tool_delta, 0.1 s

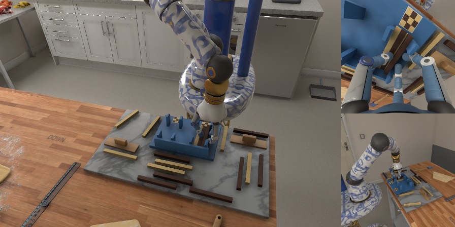R 110 573 592, -5 100 1, 95 5 -30, 24, tips 0 -21 147, 17 10 146, -17 10 146. Base. Camera 625, -2 63 78, 100 3 0

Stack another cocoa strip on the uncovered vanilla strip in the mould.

R499501485500500501502t500499500i502500500m498500500 B500500500
